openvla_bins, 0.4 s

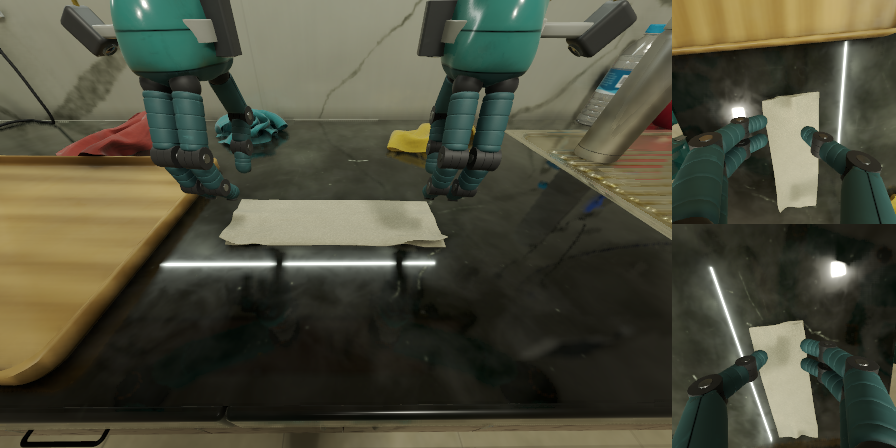R 111 -55 241, 1 73 68, -14 67 -73, 36, tips 0 -27 146, 12 26 147, -12 26 146. L -114 -56 242, 1 74 67, 14 -67 73, 36, tips 0 27 145, 12 -26 147, -12 -26 146. Base. Head 0 42. Camera 1052, 0 -74 -67

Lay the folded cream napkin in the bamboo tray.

126 130 131 128 158 156 73 128 128 128 128 128 128 128 128 128 130 129 131 130 158 155 73 128 128 128 128 128 128 128 128 128 128 128 128 128 128
